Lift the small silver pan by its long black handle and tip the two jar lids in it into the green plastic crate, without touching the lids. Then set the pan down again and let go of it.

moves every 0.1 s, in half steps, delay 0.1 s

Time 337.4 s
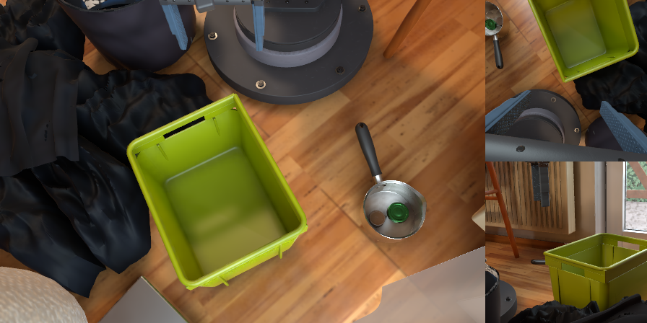C567 R475661377500600501400500508128e504555438

hold
R514510495497498500500
R537528487494492501500
R560544480490488500500
R575556473487484500500
R583560469486484499500
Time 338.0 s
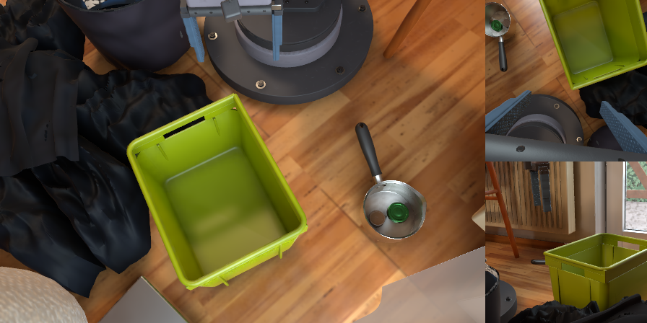C567 R487670373500600494400500500128e505555437

R585564469486484499500
R587564470484484498500
R587566470485484497500
R584564470485486497500
R584566470484486495500
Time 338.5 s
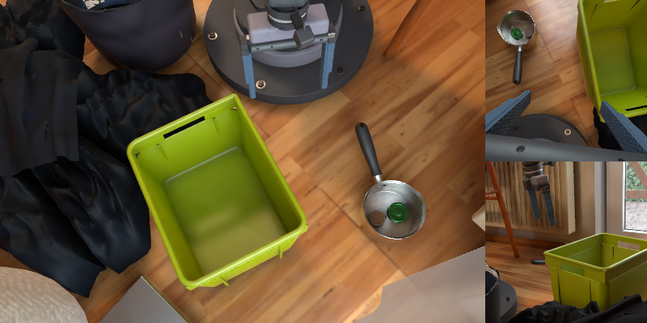C567 R507686366501599483401499486128e507557428

R584566470482488494500
R584568470482490494500
R584568470481490496500
R584566470478492496500
R588566468476492495500
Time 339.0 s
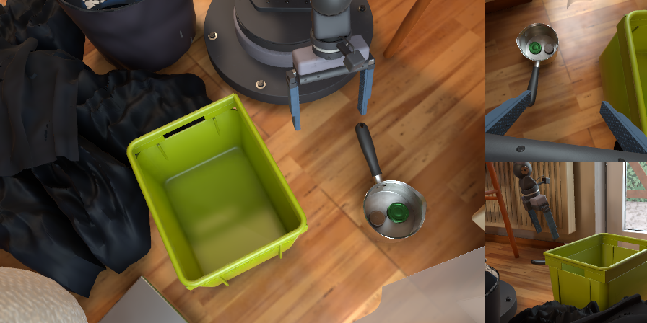C567 R531706357507594466403499476128e519567405

R585570469476492492500
R581570468473494490500
R580570469468494489500
R567564473470496490500
R551552478476496489500
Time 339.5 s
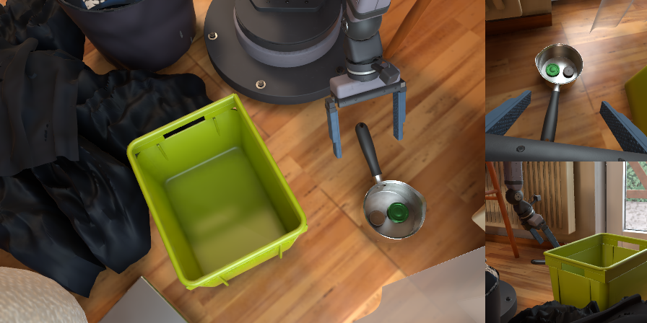C567 R552725350515582445404499471128e541590390

R532530487482498491500
R514512495
hold
hold
R500504497500500500460
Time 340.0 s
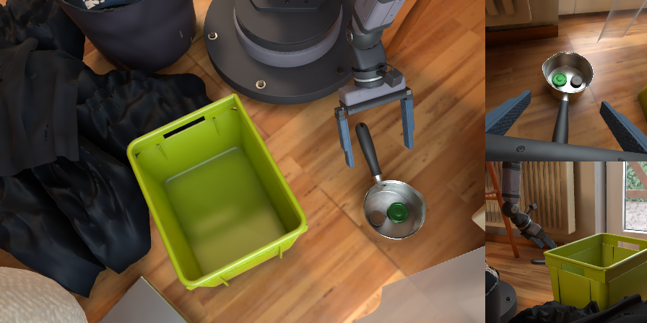C567 R556729348519576438404500470128e545598388

R502518491500500500460
R502536487500500500460
R505550484500500500474
R507556480
R507554480500502500500
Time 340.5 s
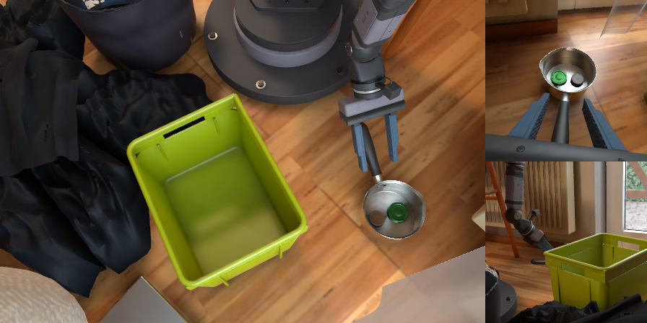C567 R557739344519576438404500471062e546608384

R505550484
R504538488
R502528491
R501514496
hold
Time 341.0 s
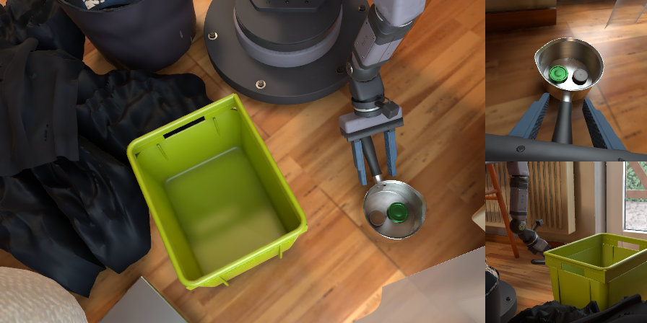C567 R558748341518576438404500471062e547617382

hold
hold
R500500500500500500460
R500500500500500500460
R500500500500500500460
R500500500500500500476
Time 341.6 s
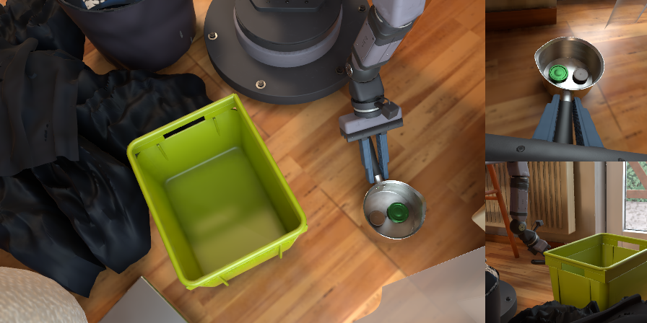C567 R558748341518576438404500471025e547618382

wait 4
R498486499
R498470499
R498450496499502502500
R494440495496502505500
R489432492495502506500
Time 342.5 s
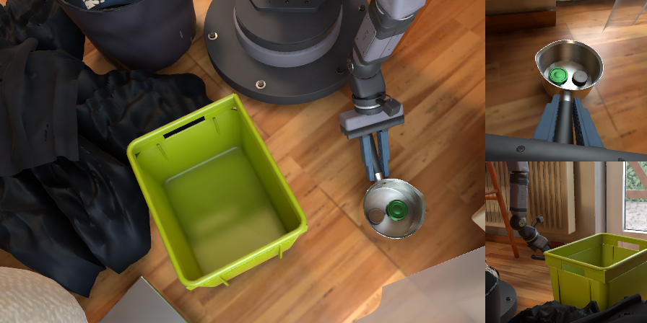C567 R557741341517577439404499472025e546608384

R483430493496504509500
R483438493496504509500
R488454493495504506500
R494474495
hold
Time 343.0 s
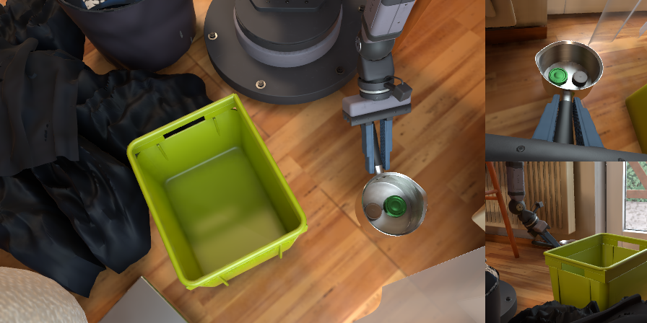C567 R553726339509577437403491475025e544595389

hold
R500498500497500500500
hold
hold
R491478496495502504500
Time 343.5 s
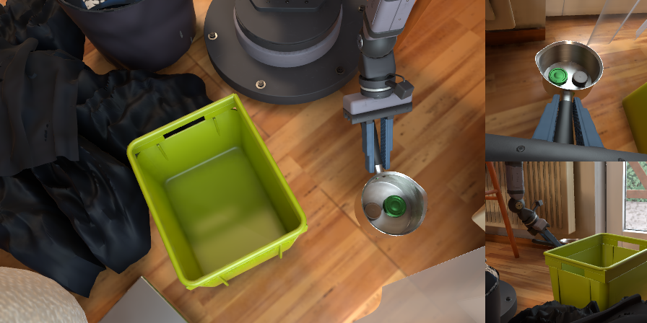C567 R553726339509577437404491475025e544595389

R479456492493502510500
R470436487492504514500
R462424484491506516500
R453412483490508517500
R446406482490508520500
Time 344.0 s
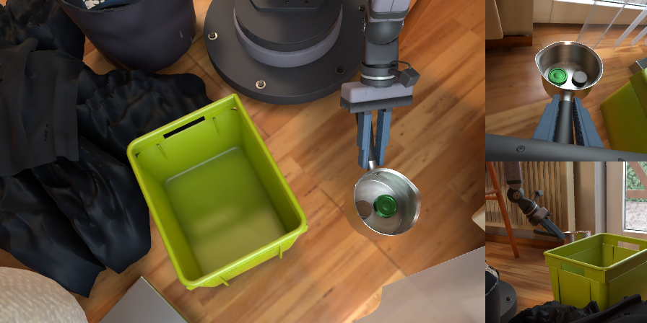C567 R544709336496574432405477481025e539582397

R439406482492508521500
R433408483495510521500
R426416483496510519500
R419420482497510520500
R410428483499512522500
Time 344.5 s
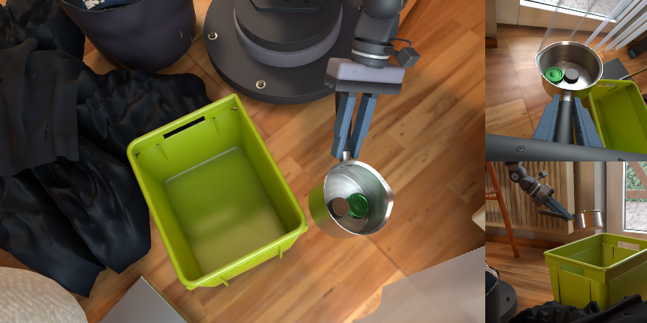C567 R528688332479570432409461488025e530569406

R406436486502512524500
R401446489508510526500
R399456492511510528500
R405472497515508531500
R416484500517504530500
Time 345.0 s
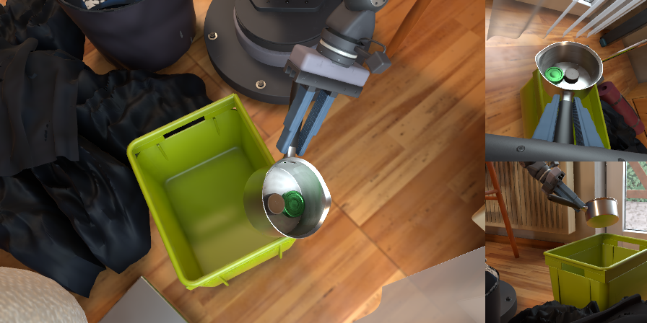C567 R502674329457568441419442492025e519563412

R428494504519502531500
R436504505520502530500
R447512508522500531500
R453516510523500529500
R463522510523500527500
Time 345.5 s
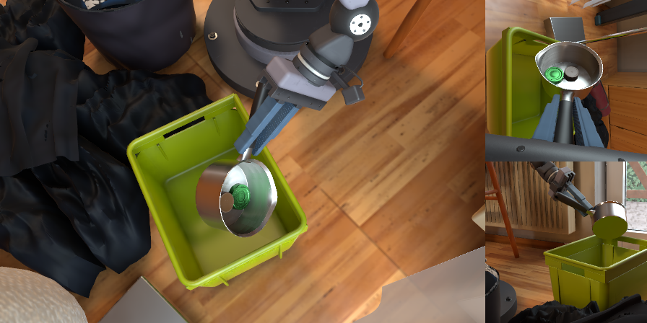C567 R484676331437564456438425478025e518567405

R467526511523498527500
R473528513524496528500
R479528512524498528500
R483526513523498527500
R486524512524498525500
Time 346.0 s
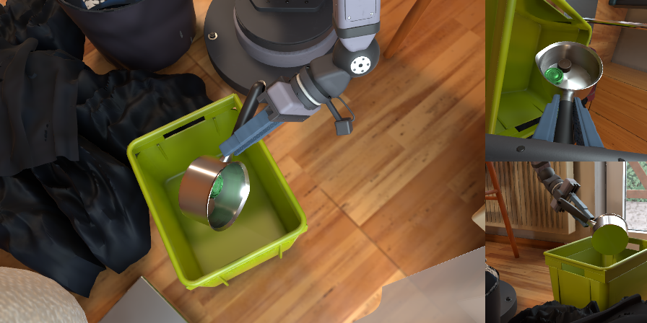C567 R475684334421554472460419457025e522579391

R489522512525496526500
R490522513524496528500
R492518514524496528500
R495514514524498528500
R496510512524498528500
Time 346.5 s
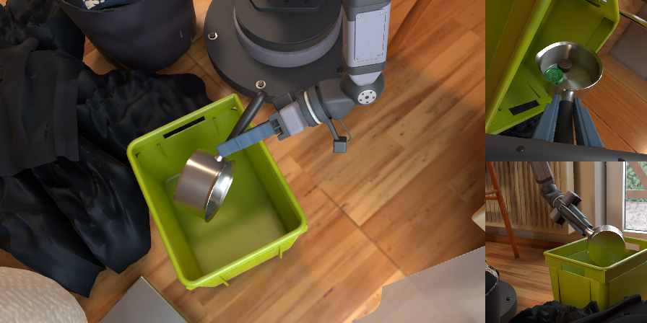C567 R473689337411541480479424438025e526590384

R496506512524498528500
R497502510524498528500
R499498512523498527500
R500494510520498527500
R501492508518498526500
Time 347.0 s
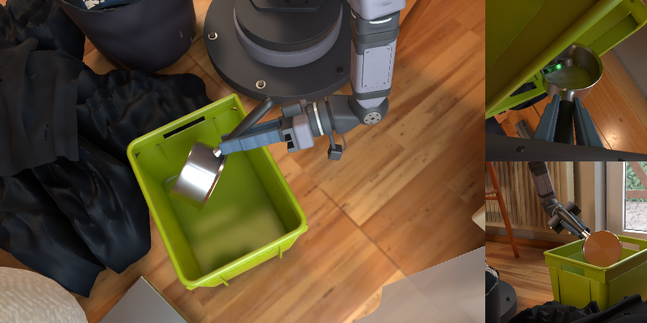C567 R472691341403521486497437422025e531604378

R500492507515500521500
R501492506511500516500
R500494503506500509500
hold
R500498500500500503500
